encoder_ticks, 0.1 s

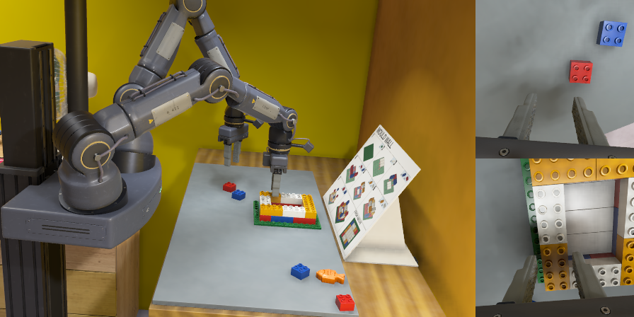R joints -43 82 -4 47 -11 66 43, 498 208 75, 0 0 -100, 7 -100 0, 40. L joints 11 22 -19 119 -21 32 -39, 349 365 100, 0 0 -100, -47 -88 0, 41. Torso joints 549. Base. Camera 475 -1299 666, -6 95 -32, 99 9 7
1559,2978,1997,2578,1919,2793,2542,40,2171,2300,1832,3404,1811,2408,1604,41,549,0,0,2048

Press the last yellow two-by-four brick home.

1557,2971,1997,2580,1920,2800,2543,40,2172,2300,1832,3404,1811,2407,1604,41,549,0,0,2048
